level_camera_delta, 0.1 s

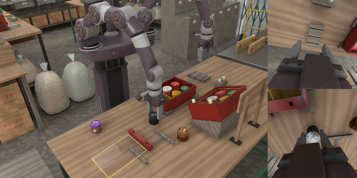R 58 682 871, 0 100 1, 68 0 -74, 51. L 404 588 1294, 0 100 -1, -77 0 -64, 74. Base. Camera 731, -3 52 85, 100 7 0

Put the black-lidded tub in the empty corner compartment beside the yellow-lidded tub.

R501488500500500500495 L500500500500500500500 B500500500
